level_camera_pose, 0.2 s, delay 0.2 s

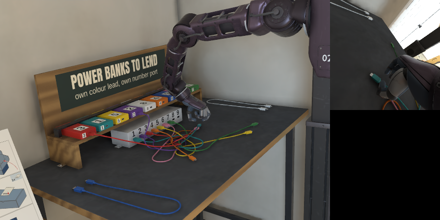R 96 458 1332, 0 100 0, 98 0 -18, 11, tips 14 23 91, 15 56 91, 5 36 62, -8 34 55, -18 33 50. Base. Camera 1322, -2 29 96, 100 9 0
R524615583500600500598500482011t500500500i500500500m500500500r500500500l500500500 B500500500

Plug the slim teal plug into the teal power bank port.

R525621584500600500598500482011i500501500
